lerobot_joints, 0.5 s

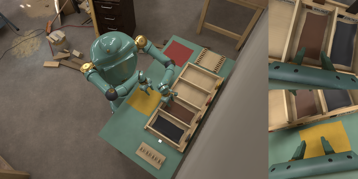R joints 106 -5 -105 107 87 -88 121, 407 125 924, 44 20 -88, 41 -91 0, 49. L joints 66 30 -52 99 86 -132 119, 586 209 924, 38 17 -91, 41 -91 0, 50. Torso joints 285. Base. Camera 1031 -248 2396, -43 16 -89, 51 86 -9
{"right_j1.pos": 105.8, "right_j2.pos": -5.3, "right_j3.pos": -105.2, "right_j4.pos": 107.0, "right_j5.pos": 86.9, "right_j6.pos": -87.6, "right_j7.pos": 121.3, "right_grip.pos": 45, "left_j1.pos": 65.8, "left_j2.pos": 30.0, "left_j3.pos": -51.9, "left_j4.pos": 98.8, "left_j5.pos": 86.1, "left_j6.pos": -131.9, "left_j7.pos": 118.7, "left_grip.pos": 45, "t1.pos": 284.9, "forward.pos": 0.0, "left.pos": 0.0, "turn_left.pos": 0.0}

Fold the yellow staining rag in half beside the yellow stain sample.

{"right_j1.pos": 105.6, "right_j2.pos": -5.4, "right_j3.pos": -105.2, "right_j4.pos": 106.4, "right_j5.pos": 86.9, "right_j6.pos": -87.5, "right_j7.pos": 120.8, "right_grip.pos": 45, "left_j1.pos": 65.7, "left_j2.pos": 30.0, "left_j3.pos": -51.7, "left_j4.pos": 98.3, "left_j5.pos": 85.6, "left_j6.pos": -131.3, "left_j7.pos": 117.9, "left_grip.pos": 45, "t1.pos": 284.8, "forward.pos": -78.8, "left.pos": -69.4, "turn_left.pos": 0.1}
